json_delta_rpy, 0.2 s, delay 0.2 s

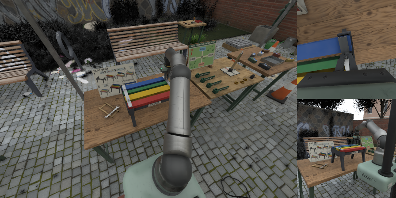R 669 -321 270, 0 0 -100, -11 -99 0, 12. Camera 6 120 861, 62 -25 -75, -37 -93 0

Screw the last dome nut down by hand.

{"arm": {"rotation": {"roll": -0.1, "pitch": -0.1, "yaw": -25.9}, "grip": 0.00}}
